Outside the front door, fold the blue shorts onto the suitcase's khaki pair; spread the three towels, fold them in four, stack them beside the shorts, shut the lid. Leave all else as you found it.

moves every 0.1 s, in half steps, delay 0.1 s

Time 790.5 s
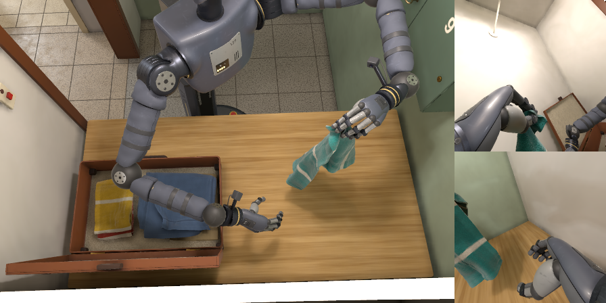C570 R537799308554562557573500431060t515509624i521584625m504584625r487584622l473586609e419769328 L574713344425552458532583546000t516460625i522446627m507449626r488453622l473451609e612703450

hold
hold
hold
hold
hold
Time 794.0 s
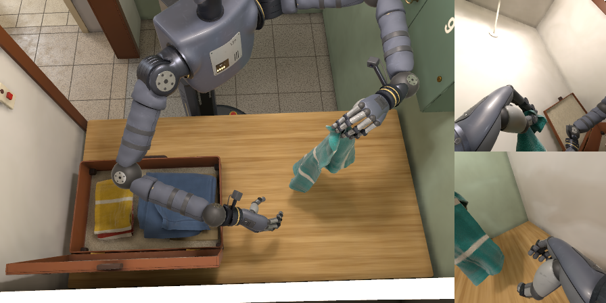C570 R537799308554562557573500431060t515509624i521584625m504584625r487584622l473586609e419769328 L574713344425552458532583546000t516460625i522446627m507449626r488453622l473451609e612703450

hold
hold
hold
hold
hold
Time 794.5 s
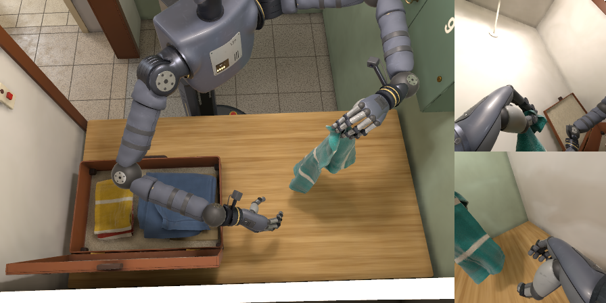C570 R537799308554562557573500431060t515509624i521584625m504584625r487584622l473586609e419769328 L574713344425552458532583546000t516460625i522446627m507449626r488453622l473451609e612703450

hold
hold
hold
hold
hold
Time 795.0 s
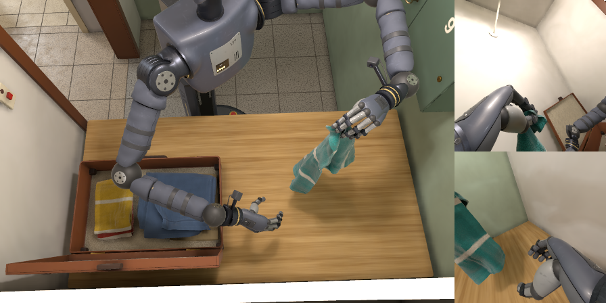C570 R537799308554562557573500431060t515509624i521584625m504584625r487584622l473586609e419769328 L574713344425552458532583546000t516460625i522446627m507449626r488453622l473451609e612703450

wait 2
R499500504500496500500 L495498504500504500500
R499498509500490500500 L488498507500508500500
R500498514497484501500 L481500511500512500500
R499498519497480501500 L477500513500516500500
R500498522499478502500 L476500515500518500500
